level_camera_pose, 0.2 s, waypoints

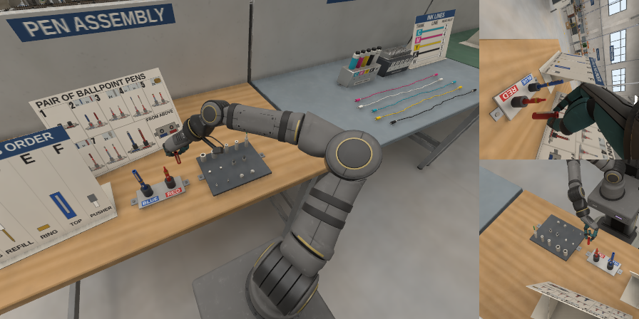R -200 458 439, -28 88 38, -90 -10 -43, 4, tips 13 27 104, 13 50 105, 5 37 59. Base. Camera 614, 0 74 67, 100 0 0
R450614360472588538410490457004t500500500i500500500m500500500 B500500500

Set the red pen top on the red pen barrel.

R441610356471588538411490457002t500502500i500499499
